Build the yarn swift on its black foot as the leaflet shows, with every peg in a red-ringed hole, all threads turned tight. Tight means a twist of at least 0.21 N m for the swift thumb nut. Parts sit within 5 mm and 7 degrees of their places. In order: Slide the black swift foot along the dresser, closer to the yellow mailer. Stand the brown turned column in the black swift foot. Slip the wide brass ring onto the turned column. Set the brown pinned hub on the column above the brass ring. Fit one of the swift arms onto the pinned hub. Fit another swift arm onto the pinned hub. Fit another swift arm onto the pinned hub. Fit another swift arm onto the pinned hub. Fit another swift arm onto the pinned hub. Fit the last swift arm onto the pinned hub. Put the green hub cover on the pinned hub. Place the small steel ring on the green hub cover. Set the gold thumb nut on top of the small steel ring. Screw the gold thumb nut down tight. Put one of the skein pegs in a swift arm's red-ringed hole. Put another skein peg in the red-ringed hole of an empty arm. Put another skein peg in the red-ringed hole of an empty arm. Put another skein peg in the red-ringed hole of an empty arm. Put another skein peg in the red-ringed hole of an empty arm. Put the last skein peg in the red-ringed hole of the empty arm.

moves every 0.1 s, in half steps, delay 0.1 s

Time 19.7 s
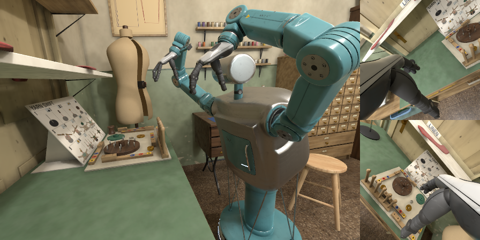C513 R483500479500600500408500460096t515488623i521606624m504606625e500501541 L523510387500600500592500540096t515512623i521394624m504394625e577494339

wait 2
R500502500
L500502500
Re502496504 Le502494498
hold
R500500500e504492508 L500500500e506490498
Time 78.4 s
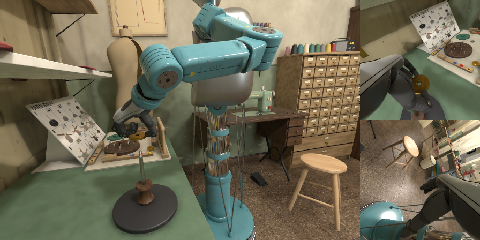C513 R565583550491596473598504482096t515488623i521606624m504606625e604502574 L471539357506591541599498489026t516481607i516425608m506455563e552484368

L511512460
L505518484t500486496i503514494
L502516496
L500508498
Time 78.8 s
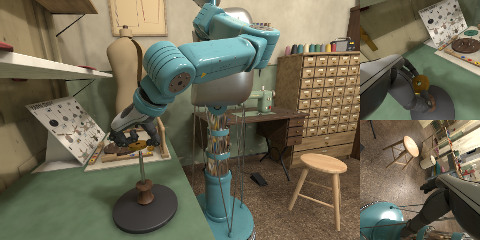C513 R565583550491596473598504482096t515488623i521606624m504606625e604502574 L473541348505591541600497494026t516481607i517425608m506455563e549484367

L500502498500498500500
hold
hold
hold
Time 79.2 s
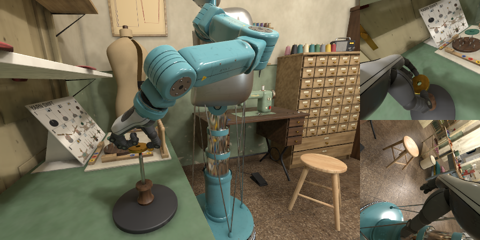C513 R565583550491596473598504482096t515488623i521606624m504606625e604502574 L473542347505591541600497495026t516481607i517425608m506455563e549484367

L502500502
hold
L502502502
L502502502
L502502502
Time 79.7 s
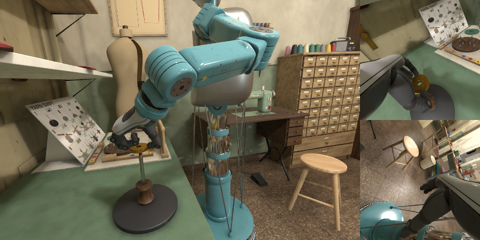C513 R565583550491596473598504482096t515488623i521606624m504606625e604502574 L474542348505591541600497495026t516481607i517425608m506455563e550484367

hold
L502504500
L500506500
L500506500
L500504500
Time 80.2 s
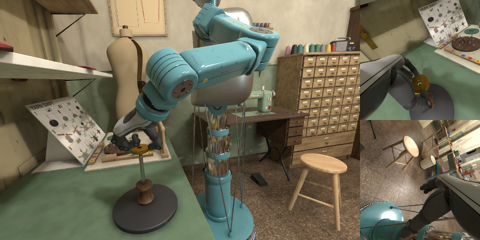C513 R565583550491596473598504482096t515488623i521606624m504606625e604502574 L474543348505591541600497495026t516481607i517425608m506455563e550485367

L500504500
L500504500
L500504500
L500504500
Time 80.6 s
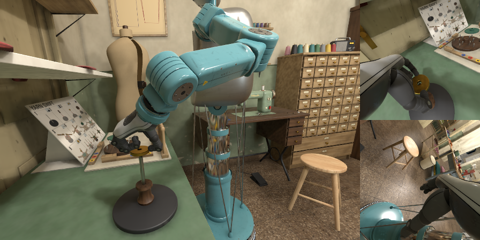C513 R565583550491596473598504482096t515488623i521606624m504606625e604502574 L474544348505591541600497495026t516481607i517425608m506455563e549485367

Lt501486496i501514494
hold
hold
L500506500
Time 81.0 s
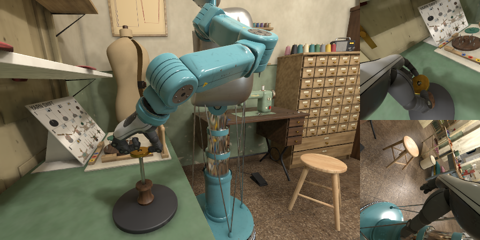C513 R565583550491596473598504482096t515488623i521606624m504606625e604502574 L474545348505591541600497495027t516481607i516425608m506455563e549485368

L500512500
L500516500
L500518500
L500526500
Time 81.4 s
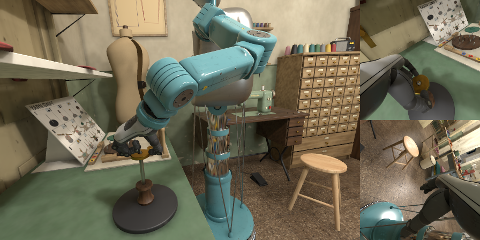C513 R565583550491596473598504482096t515488623i521606624m504606625e604502574 L474547348505591541600497494027t516481607i516425608m506455563e548486368

L500534500
L500546500
L500556500
L500558500
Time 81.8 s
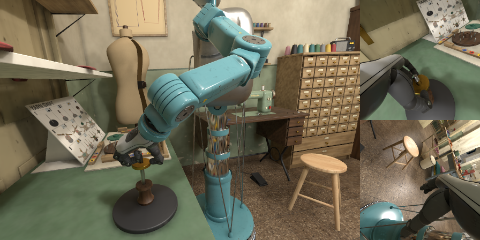C513 R565583550491596473598504482096t515488623i521606624m504606625e604502574 L474556348505591541600497494027t516481607i516425608m506455563e544491370

L500552500
L500536500
L500522500t501490498i502511496
Lt500496499i500504499
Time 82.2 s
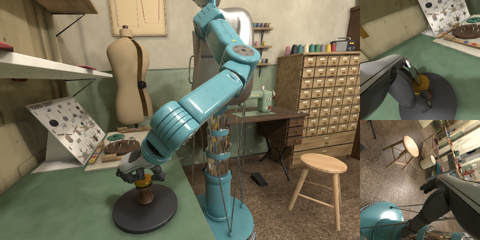C513 R565583550491596473598504482096t515488623i521606624m504606625e604502574 L474565348505591541600497495027t516481607i516425608m506455563e540494371

L500502500t500501500i500499500
Li500498500
Lt500502500i500498500
Lt499503501i499498500
Lt498505505i499495505m500501502
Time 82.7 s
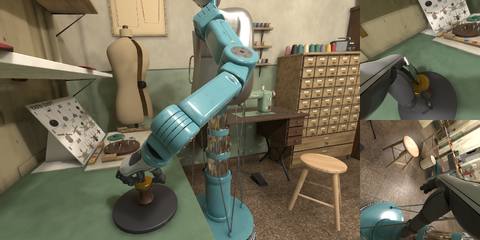C513 R565583550491596473598504482096t515488623i521606624m504606625e604502574 L474567348505591541600497495030t516484608i516423608m506455563e539495372

Lt499504504m500501505
Lm500502507
Lm500501507
L500500498i500501500m500500506
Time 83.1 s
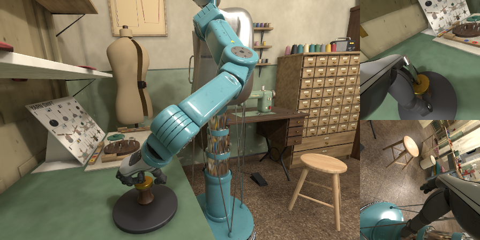C513 R565583550491596473598504482096t515488623i521606624m504606625e604502574 L474567348505591541600497495036t515488612i515418612m506457569e539495372

L500498494t500500499
L500494488
L497490478m500500501
L497486472
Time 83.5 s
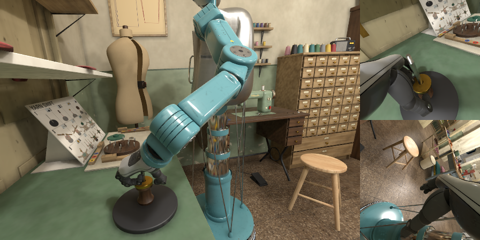C513 R565583550491596473598504482096t515488623i521606624m504606625e604502574 L474566346505591541600497495035t515488611i515419612m506456574e538494371

L499488476
L499492484
hold
L500498498
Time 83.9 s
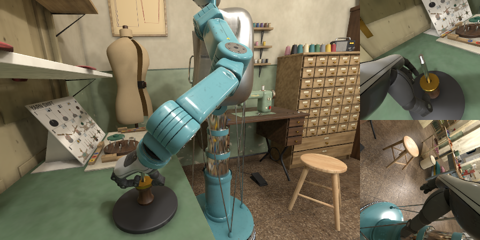C513 R565583550491596473598504482096t515488623i521606624m504606625e604502574 L474564342505591541600497495035t515488611i515419612m506456574e535493369

hold
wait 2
Lt500500501i500499501m500500501
Lt501504507i501493508m500499512
Lt501512512i503484512m499486535
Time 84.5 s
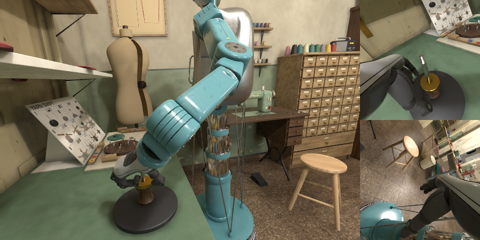C513 R565583550491596473598504482096t515488623i521606624m504606625e604502574 L474563342505591541600497495036t515488611i515418613m506457575e534492369

Lt501519511i505480509m499463546
Lt498519506i507485504m501443537
Lt502513501i506493500m501456516
Lt499505499i504497500m501473502
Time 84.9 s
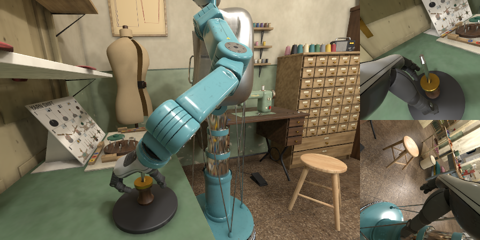C513 R565583550491596473598504482096t515488623i521606624m504606625e604502574 L474563342505591541600497495090t515509624i521395624m506412626e534492369

Lt499502500m501488499
hold
Lm500497500
hold
hold
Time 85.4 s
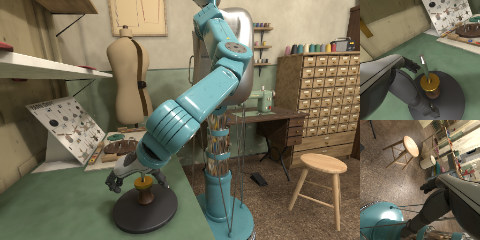C513 R565583550491596473598504482096t515488623i521606624m504606625e604502574 L474563342505591541600497495096t515512623i524394624m506394625e534492369

L500490498
L500474500
L500446500e534474487
L500422502e545464483
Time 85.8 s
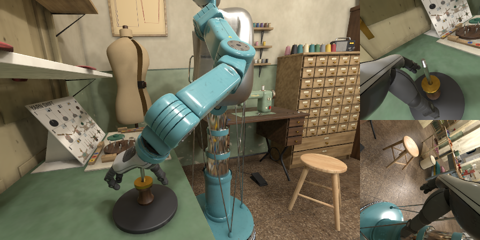C513 R565583550491596473598504482096t515488623i521606624m504606625e604502574 L474560342505591541600497495096t515512623i524394624m506394625e536492369

L490406512e550460486
L479406529498498500500t500491502i500503501m500503500e548464490
L462426551494496502500t500486502i500508501m500508500e538474495
L446456570492494502500t500483501i500513501m500512500
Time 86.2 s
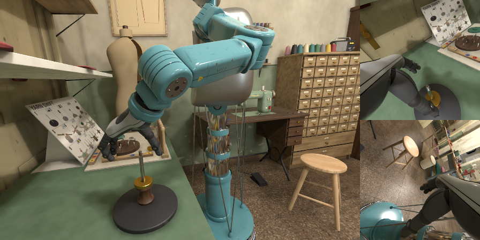C513 R565583550491596473598504482096t515488623i521606624m504606625e604502574 L471541345505592539600497496096t515508624i524395625m506396625e546484366

L437488582492494502500t500487500i500513500m500512500
L433512586490494500500t500489500i500511500m500512500
L431524586490494500500t500488500i500512500m500512500
L431528586490492502500i500512500m500512500
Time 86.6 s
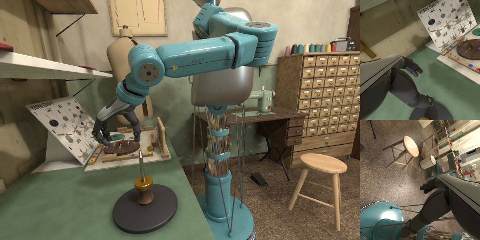C513 R565583550491596473598504482096t515488623i521606624m504606625e604502574 L455540365503595531600497501061t515489624i524414625m506413625e546482365

L431528586490492502500i500512500m500512500
L433528586490494502500t500497500i500505500m500506500
L433530586490494500500t500498500i500505500m500505500
L433530586488492500500t500497500m500503500
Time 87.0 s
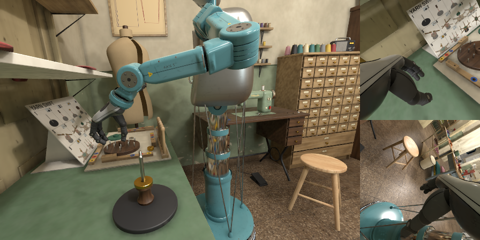C513 R565583550491596473598504482096t515488623i521606624m504606625e604502574 L441547383501597524600498506044t515483624i524424625m506424625e535484364

L437528588488492500500t500501500i500501500m500501500
L441528592488492502500t501494499i500504499m500504499
L449530598488492502500t500498500i500501500m500501500
L457530601488492500500t500495500i500503500m500502500
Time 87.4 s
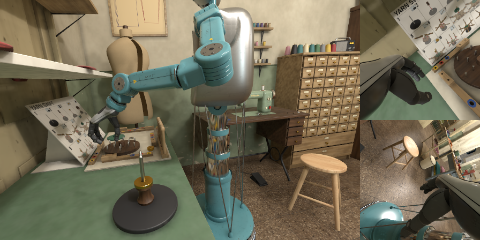C513 R565583550491596473598504482096t515488623i521606624m504606625e604502574 L430552400500599517599499511038t515480624i524428625m506427625e524493369

L467528605488492500500t500501500i500499500m500499500
L477528607488492500500t500501500i500499500
L487528608488494500500
L495526608488494498500
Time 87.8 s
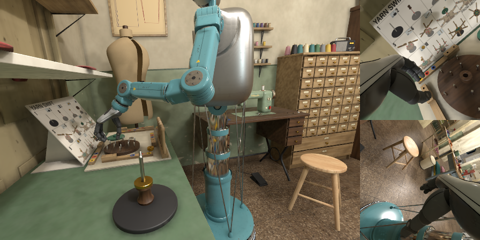C513 R565583550491596473598504482096t515488623i521606624m504606625e604502574 L424558422499600508599499517037t515479624i524427625m506427625e515508386

L503522600490494498500
L509518586492494500500
L508514558494496500500
L505508534
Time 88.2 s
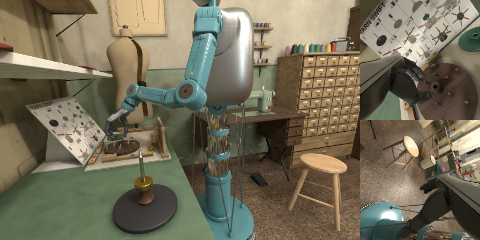C513 R565583550491596473598504482096t515488623i521606624m504606625e604502574 L425563441500600501598500521038t515479624i524427625m506426625e510516403

L503504516
L502502506
hold
hold
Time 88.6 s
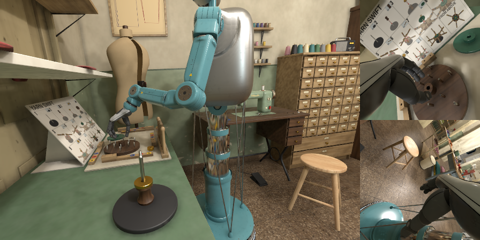C513 R565583550491596473598504482096t515488623i521606624m504606625e604502574 L425563444500600500598500521038t515479624i524427625m506426625e510518407

hold
L500510498
L500522496498498500500
L500536496
L498544498500498500500t500498500i500502500m500502500
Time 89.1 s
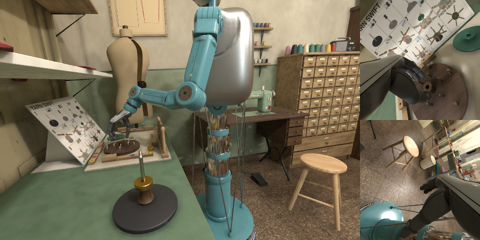C513 R565583550491596473598504482096t515488623i521606624m504606625e604502574 L425566444500600500598500522038t515479624i524427625m506426625e510518408

L500540500t500495500i500505500m500504500
L500528500
L500514500t500499500i500501500m500501500
Lt500496500i500501500m500502500
